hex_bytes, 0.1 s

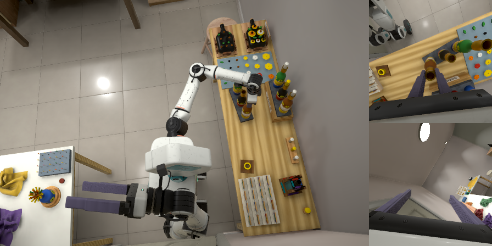R -329 671 62, -97 -24 8, -20 91 36, 128. L 224 1474 635, 1 100 0, 12 0 99, 31. Base. Camera 1694, -10 94 33, 99 10 0

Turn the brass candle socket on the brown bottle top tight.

800800800800800800000800800800800800800A34800800800
